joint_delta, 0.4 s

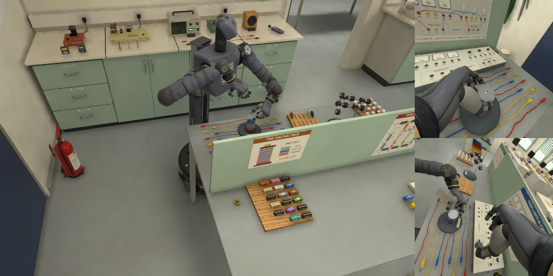R joints 133 76 -93 132 -67 76 -150, 358 -210 349, -6 9 -99, 84 54 0, 40, tips 15 9 116, 15 85 117, 7 43 74, -10 40 66, -22 39 60. L joints 39 26 -46 115 78 -68 31, 384 -57 132, -52 -48 -71, -68 73 0, 29, tips 15 -17 124, 15 -76 125, 6 -45 65, -10 -42 58, -22 -41 53. Torso joints 712. Base. Camera 1008 -1283 1238, -45 56 -70, 76 65 3

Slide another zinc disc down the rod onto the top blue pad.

R500500500500500500500501t500500500i500501501m500500500r500500500l500500500 L499502499502497501498485t501494499i501507499m500500500r499500501l501500500 B500500500
